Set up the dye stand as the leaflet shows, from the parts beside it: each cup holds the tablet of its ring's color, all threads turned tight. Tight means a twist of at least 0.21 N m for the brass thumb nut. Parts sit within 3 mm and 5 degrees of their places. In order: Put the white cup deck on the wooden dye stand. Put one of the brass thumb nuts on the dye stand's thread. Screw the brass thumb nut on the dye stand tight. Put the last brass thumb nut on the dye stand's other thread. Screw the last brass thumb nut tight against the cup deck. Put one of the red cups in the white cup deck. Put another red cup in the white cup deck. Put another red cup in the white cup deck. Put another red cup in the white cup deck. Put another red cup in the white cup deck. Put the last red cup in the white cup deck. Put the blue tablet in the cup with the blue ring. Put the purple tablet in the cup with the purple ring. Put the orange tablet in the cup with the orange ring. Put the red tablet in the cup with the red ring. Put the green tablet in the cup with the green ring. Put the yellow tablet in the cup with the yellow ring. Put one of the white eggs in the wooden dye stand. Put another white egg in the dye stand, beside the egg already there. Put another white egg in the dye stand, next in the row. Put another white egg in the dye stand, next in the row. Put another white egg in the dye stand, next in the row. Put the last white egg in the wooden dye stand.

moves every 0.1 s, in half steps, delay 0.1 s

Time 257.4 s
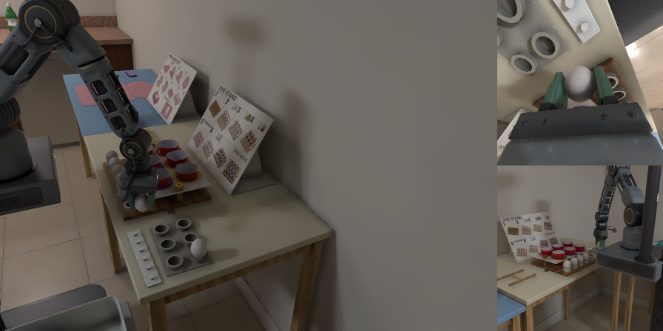C529 R428652465500600500401500486043e389525465

R440500576500466502500
R442504576502466500500
R446506571502468500500
R457512556500474502500
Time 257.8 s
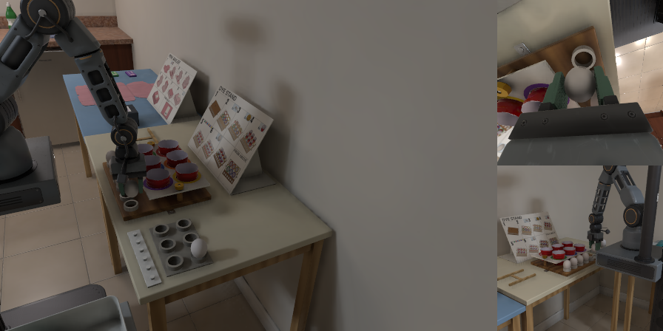C529 R414652484500600500409500458043e384523475

R471514537500480502500
R487510517
hold
hold
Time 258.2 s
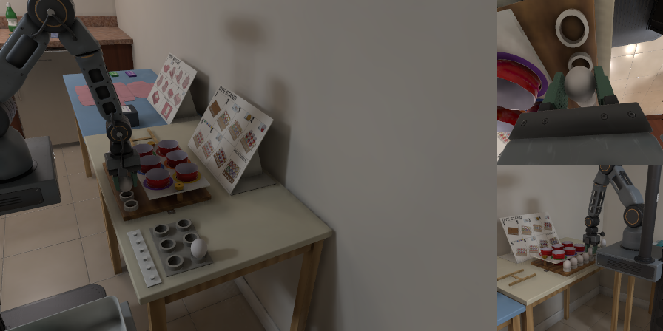C529 R410654489500600500413500450043e384524479

hold
hold
R500516502
R498532502
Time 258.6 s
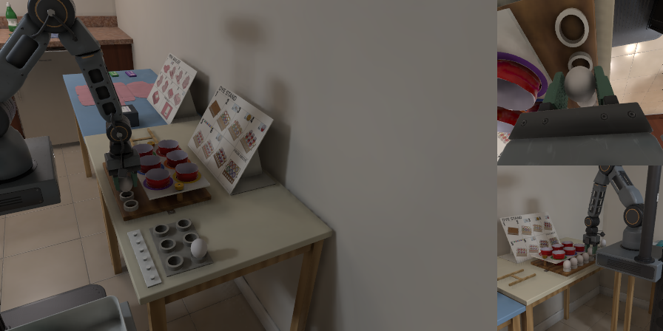C529 R410655489500600500413500451043e385525479

R498530502
R500520500500500498510
R500510498500500498509
hold
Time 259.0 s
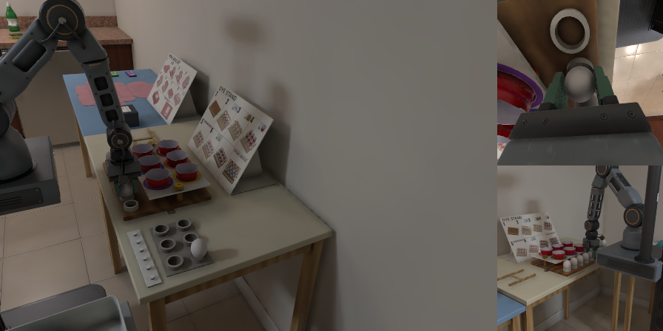C529 R410660489500600500413500451043e389528481

hold
hold
hold
hold
hold
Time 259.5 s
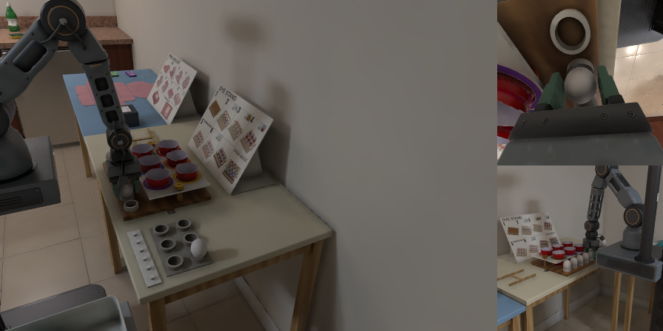C529 R410661489500600500413500451052e389529481

R500474500
R502448500500500500503
R507436494
R517438484
